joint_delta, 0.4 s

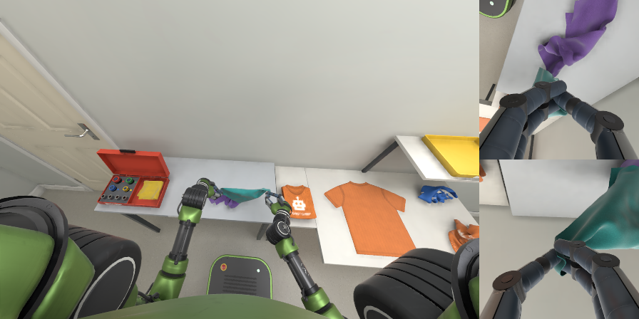R joints -28 -28 115 -63 -52 -35, 458 -122 177, 80 33 -50, -38 93 1, 0, tips 0 -5 146, 12 3 147, -12 3 147. L joints -8 -21 127 -9 -57 -134, 442 143 195, 26 -36 -90, 88 47 7, 0, tips 0 3 145, 12 0 146, -12 -2 148. Torso joints 754. Base. Camera 104 6 951, 59 5 -81, 8 -100 0

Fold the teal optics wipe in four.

R544500588600531345500t500522488i500481490m500482490 L485449421470652591500t500480489i500515492m500518490
